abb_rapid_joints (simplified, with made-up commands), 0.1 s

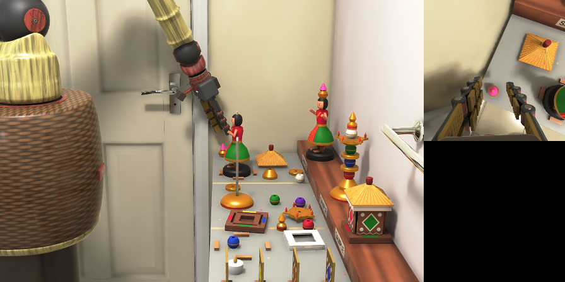R joints -49 14 71 62 -47 14 67, 499 463 103, 39 18 -90, 43 -90 1, 44. Torso joints 254. Camera 517 -1379 591, -3 96 -28, 100 3 -1
MoveAbsJ [-48.8,14.4,70.6,61.8,-47.3,13.6,67.5], v10, fine, tool0;
g_MoveTo 43.8;
Set_torso [253.7];

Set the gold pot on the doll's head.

MoveAbsJ [-47.8,15.5,70.2,62.6,-48.7,9.5,63.6], v80, fine, tool0;
